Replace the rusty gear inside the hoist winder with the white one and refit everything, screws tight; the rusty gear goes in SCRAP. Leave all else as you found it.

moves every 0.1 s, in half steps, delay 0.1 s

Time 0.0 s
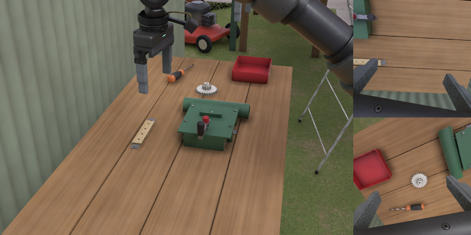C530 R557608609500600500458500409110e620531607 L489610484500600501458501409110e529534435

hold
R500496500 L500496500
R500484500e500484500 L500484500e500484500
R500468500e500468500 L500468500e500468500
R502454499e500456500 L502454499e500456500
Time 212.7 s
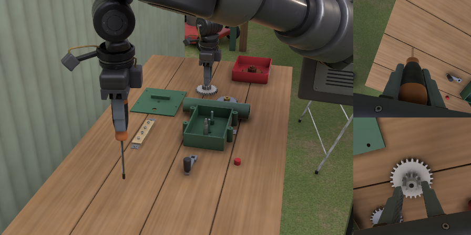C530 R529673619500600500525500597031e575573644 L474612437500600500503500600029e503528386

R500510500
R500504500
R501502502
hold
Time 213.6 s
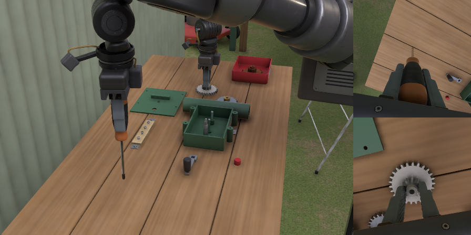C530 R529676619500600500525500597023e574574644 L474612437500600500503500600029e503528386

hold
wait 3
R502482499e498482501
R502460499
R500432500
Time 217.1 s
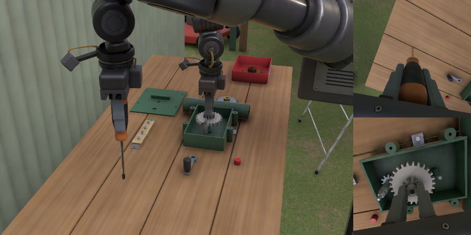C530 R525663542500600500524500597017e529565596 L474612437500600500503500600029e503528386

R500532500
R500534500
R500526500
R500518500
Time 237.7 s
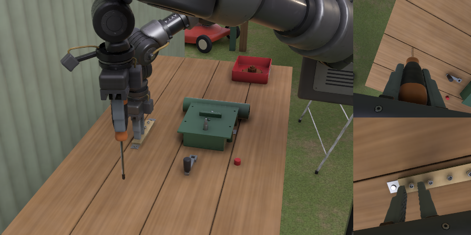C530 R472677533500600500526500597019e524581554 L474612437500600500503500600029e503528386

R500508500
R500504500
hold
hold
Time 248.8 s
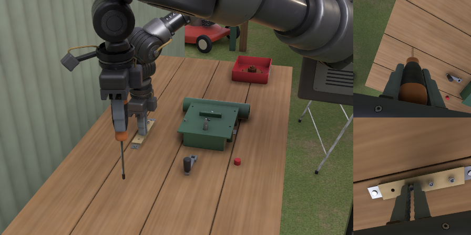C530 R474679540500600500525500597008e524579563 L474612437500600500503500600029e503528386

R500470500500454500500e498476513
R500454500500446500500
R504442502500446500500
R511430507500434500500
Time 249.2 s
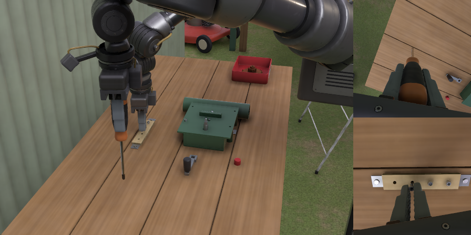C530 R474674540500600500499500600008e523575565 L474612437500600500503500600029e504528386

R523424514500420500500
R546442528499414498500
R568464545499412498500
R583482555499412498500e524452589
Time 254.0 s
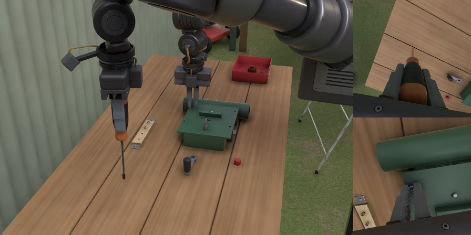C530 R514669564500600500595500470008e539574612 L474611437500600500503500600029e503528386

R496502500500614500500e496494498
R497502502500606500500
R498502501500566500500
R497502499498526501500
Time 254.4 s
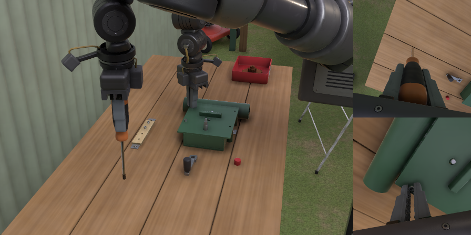C530 R513669565501600501547500412008e539574612 L474612437500600500503500600029e504528386

hold
R499502498
R499502498500498500512
hold
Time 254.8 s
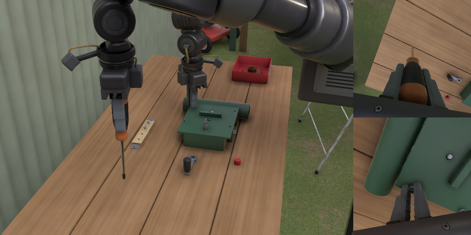C530 R513669565500600500543500410008e539575613 L474612437500600500503500600029e504528386

hold
hold
R500498500500494500500
R501486502500470500500
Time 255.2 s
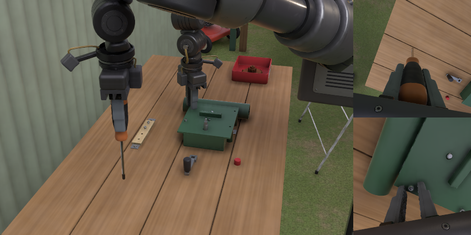C530 R513669564501600500543500410020e539575613 L474612437500600500503500600029e504528386

R498472501500444500500e498466501
R488462496500430500500e493454493
R475462487500426500500e485456479
R453472477500418500500e475466464
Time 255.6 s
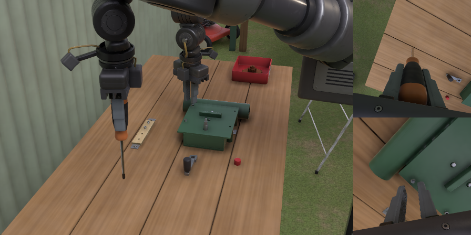C530 R512664564500600500571500429020e538569612 L474612437500600500503500600029e503527386

R431484468500410500500e468474444 Le503506498
R419492463500404500500e462480432
R415496461500404500500e462478423
R419502463500406500500
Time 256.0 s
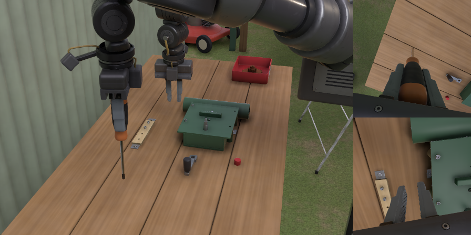C530 R497660557501600500600499494020e532563601 L474612437500600500503500600029e504528386

R421506464499404503500
R428516467499404503500
R438528472499406503500
R458550481500406500500
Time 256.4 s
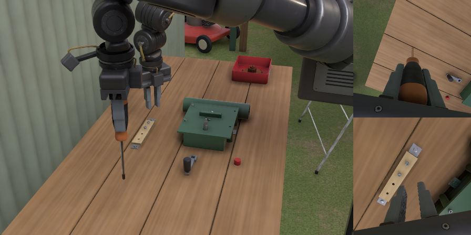C530 R482662551500600500585500553020e525562583 L474612437500600500503500600029e503528386

R478566490500410500500e494556457
R493566497501426502500e501566483
R501552502499448503500e502550496
R501528502498470501500
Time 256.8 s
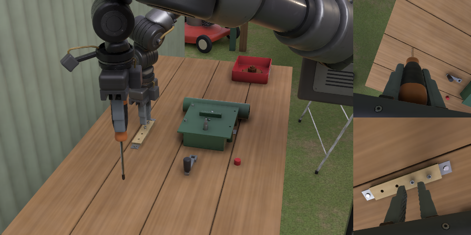C530 R476673548500600500538500593020e523572573 L474612437500600500503500600029e503528386

hold
R502502499
R502500499
hold
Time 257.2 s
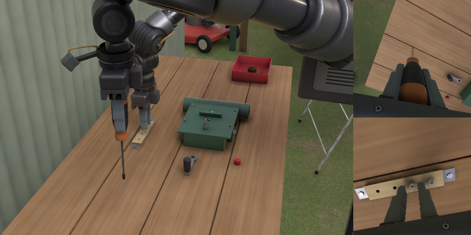C530 R476677548500600500525500597020e524575572 L474612437500600500503500600029e503527386

R501506502
R501510502
R502510499e500518500
R500508500e501518502
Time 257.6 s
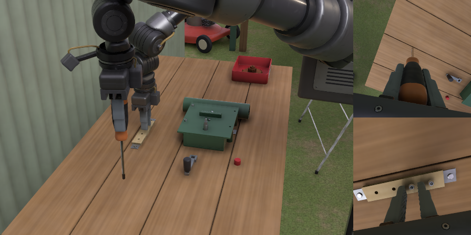C530 R476678548500600500525500597020e524576572 L474612437500600500503500600029e503527386

Re501510502
hold
hold
R502500499500500500480
hold
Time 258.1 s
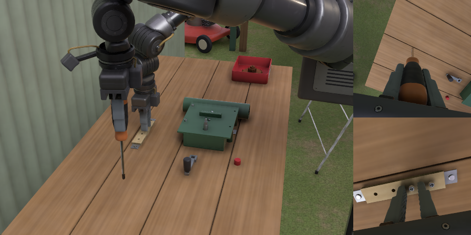C530 R476679548500600500526500597020e524578572 L474612437500600500503500600029e503528386

hold
hold
hold
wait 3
R501484502500478500500
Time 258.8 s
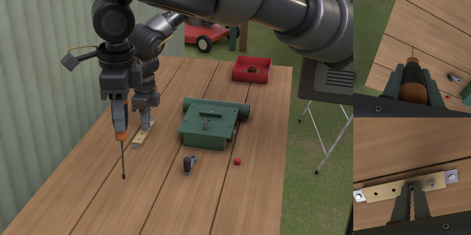C530 R476679548500600500526500597008e524578572 L474612437500600500503500600029e503528386

R501466502500454500500
R500446500501444502500
R502432499500444500500
R503412501500436500500
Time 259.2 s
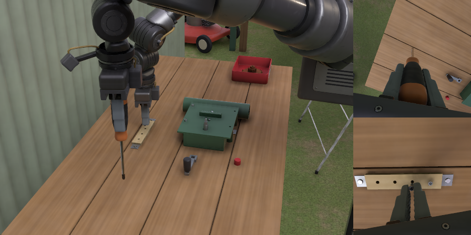C530 R476673548499600500499500600008e524571574 L474612437500600500503500600029e503528386

R509402499500424500500
R539418490500414500500
R574444483501408497500
R597470478501410497500
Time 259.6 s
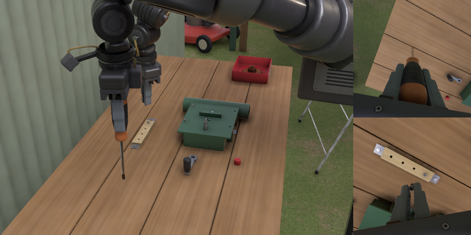C530 R480655547499600500448500585008e525553577 L474612437501600500503500600029e503528386

R606486477499414498500
R609496475499418498500
R611498474499420498500e510464501
R610500472500420500500e507468489
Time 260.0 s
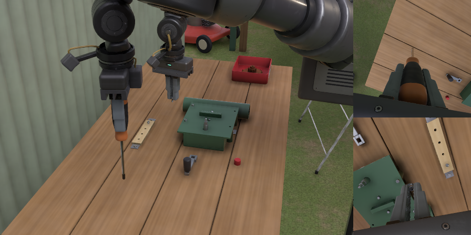C530 R501650542500600500407500537008e528541582 L474612437500600500503500600029e503528386

R608502473500422500500
R608506473499420498500
R606512474499416498500
R595530479500410500500e484540477
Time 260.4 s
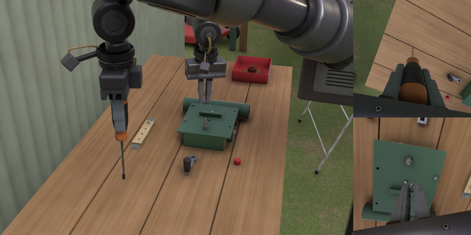C530 R524651536499600500402499479008e529536579 L474612437500600500503500600029e503528386

R578546482502410499500e477566479
R545556489501428497500e481582495
R516552495499452498500e488572507
R502532499500476500500e494542509
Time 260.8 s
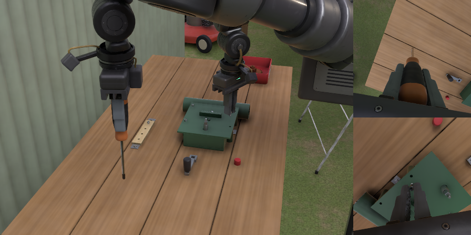C530 R540659533500600500432500426008e525547575 L474612437500600500503500600029e503528386

R498510501e497510499
hold
hold
R500508500
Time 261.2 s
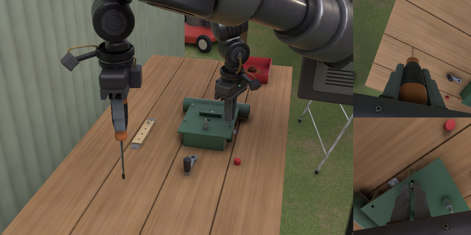C530 R540663533500600500441500420008e524553576 L474612437500600500503500600029e503528386

R501516502
R501518502
R500516500
R500510500
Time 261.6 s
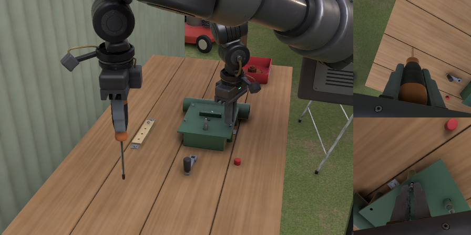C530 R540666533500600500440500420008e524555575 L474612437500600500503500600029e503528386

hold
hold
R500502500
R500506500e501518509
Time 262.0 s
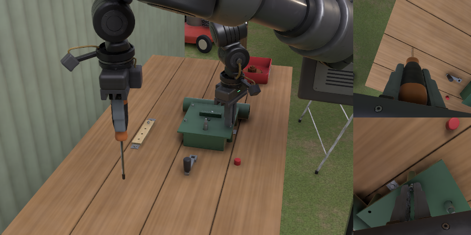C530 R540667533500600500440500420008e524557575 L474612437500600500503500600029e503528386

R500508500e501526513
R500508500500508500500e502526518
R501504502498546501500e501520513
R503502501498588501500
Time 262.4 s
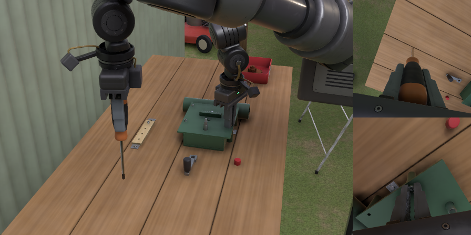C530 R540669533500600500436500423008e524561578 L474612437500600500503500600029e504528386

R504502502500610500500
R503502501500612500500
R504502500500614500500e499510503
R504502500500616500500
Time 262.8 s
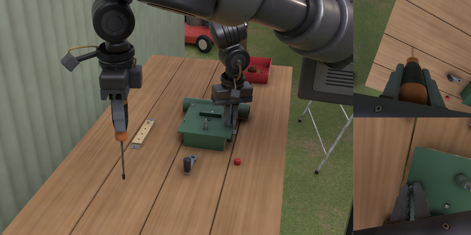C530 R541669533500600500400500491008e525564580 L474612437500600500503500600029e503528386

R504502500500614500500
R503502498500614500500
R503502498500614500500e500510500
R502502496500614500500
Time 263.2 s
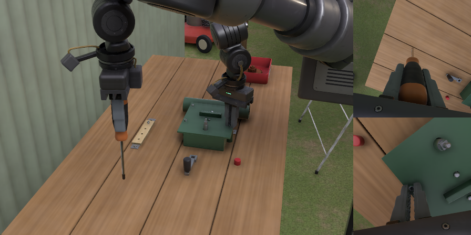C530 R542669533500600500427500568008e525566581 L474612437500600500503500600029e503528386

R502502496500616500500
R501502497500614500500e499508503
R501502497500614500500
R501502497500614500500
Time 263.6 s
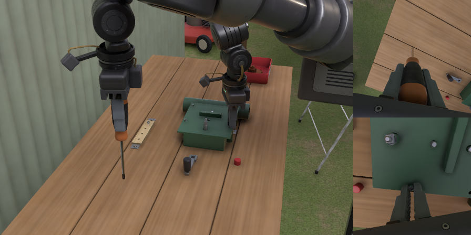C530 R542669532500600500501500600008e525568581 L474612437500600500503500600029e503528386

R499502498500616500500
R499502498500614500500e501510502
R499502498500614500500
R497502499500614500500
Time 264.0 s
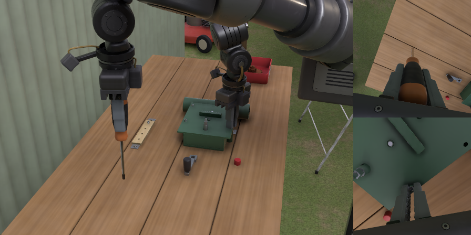C530 R542669531500600500568500574008e525570582 L474612437500600500503500600029e503528386

R497502499500614500500e500506504
R497502499500614500500
R498502501500616500500e499498503
R498502501500606500500
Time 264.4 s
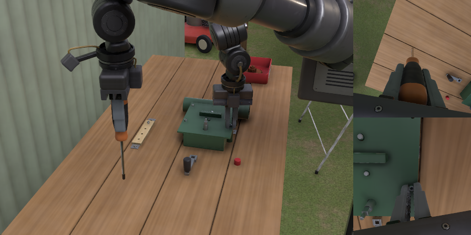C530 R541669531500600500599500489008e525571582 L474612437500600500503500600029e503528386

R498502501500568500500
R500502500500526500500
hold
hold
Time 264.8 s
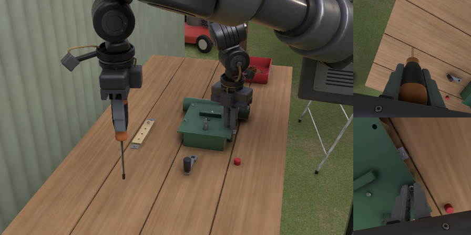C530 R540669531500600500586500450008e525571583 L474612437500600500503500600029e503528386

R500502500500500500512
hold
hold
hold
R501498502500496500500
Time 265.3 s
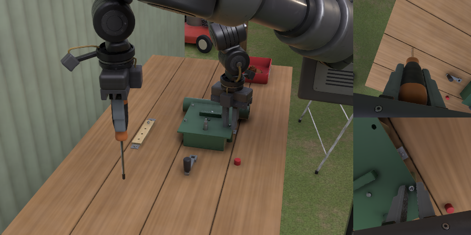C530 R540669531500600500586500449020e525572582 L474612437500600500503500600029e503528386

R501486502500484500500e497478499
R500468500500472500500
R497448499500462500500
R490436504500458500500
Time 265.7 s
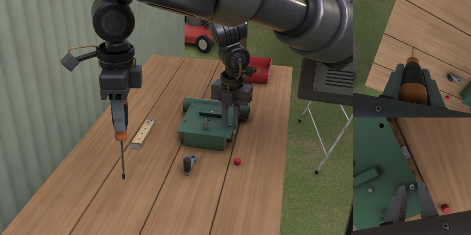C530 R540666531500600500591500459020e525568582 L474612437500600500503500600029e503528386

R457444517500450500500
R426458532500442500500
R405476540499440498500
R400490540500444500500e513476532
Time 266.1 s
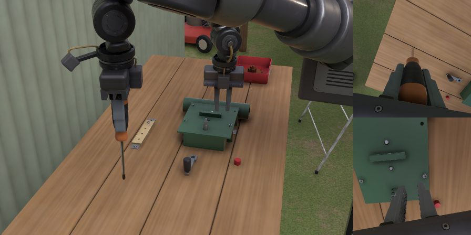C530 R532654535500600500600500494020e527556588 L474612437500600501503499600029e503528386

R398496540500446500500e508484516
R399498539500446500500e504486507
R399500539498446501500e501492497
R400502540499448503500e497492488
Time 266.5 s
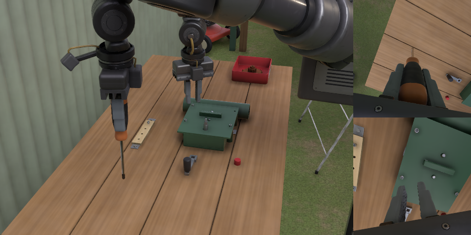C530 R511653543501600500594499534020e529552592 L474612437500600500503500600029e503528386

R399504541501446502500
R400510540501444502500
R409528535499438503500
R422550529499436503500e484548458
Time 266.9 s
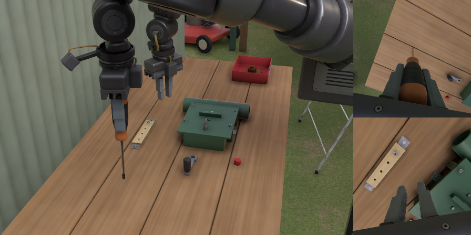C530 R489654552501600500574499567020e527552587 L474612437500600500503500600029e503528386

R452576518501438502500e484572470
R484594505501446502500e491590482
R501586502501458502500e499578491
R504564500500470500500e503552489
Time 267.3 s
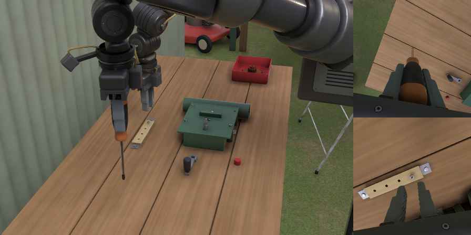C530 R478666556500600500543500590020e525566581 L474612437500600500503500600029e503528386

R502534499500484500500e502530492
Re503510498
hold
hold
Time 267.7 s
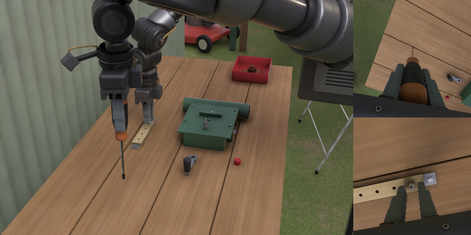C530 R478677556501600500525500597020e525573579 L474612437500600500503500600029e503528386

R503506501
R503512501
R502512499e503518501
R500508500e505518504
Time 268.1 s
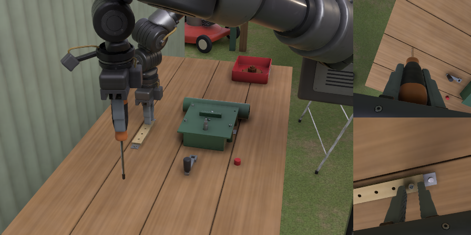C530 R479678556500600500526500597020e525574579 L474612437500600500503500600029e503528386

R500504500
hold
hold
R500500500501500502480
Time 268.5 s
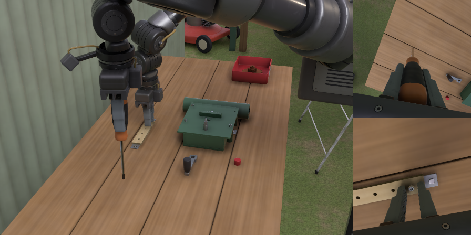C530 R479679556500600500526500597020e525576579 L474612437500600500503500600029e503528386

hold
hold
hold
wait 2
R502484499500476500500
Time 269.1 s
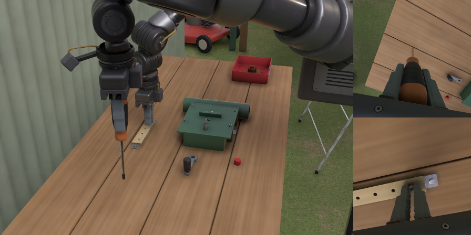C530 R478679556500600501526500597008e525576579 L474612437500600500503500600029e503528386

R500466500500452500500
R500444500500442500500
R506430501499438498500
R524424501499426498500e507430531
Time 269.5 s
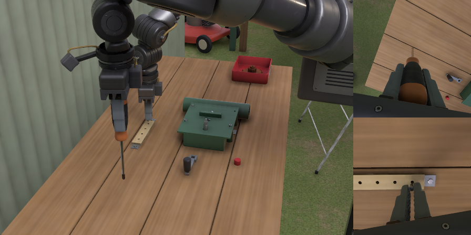C530 R478675556499600501504499600008e525570580 L474612437500600500503500600029e503528386

R548428501499412498500e515426543
R578450501500406500500e521434553
R601472504500406500500e524440551
R613488503499410498500e524454546
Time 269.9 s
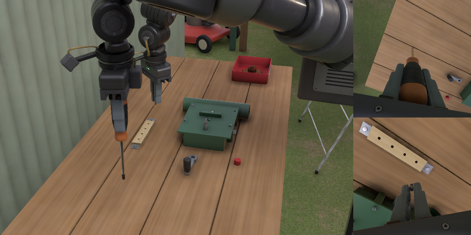C530 R488659556499600500441499581008e528554589 L474612437501600500503500600029e503528386

R616496501499414498500e523482549
R615500500499416498500e521494546
R614502502499416498500e520512544
R614502502501414497500e516512537
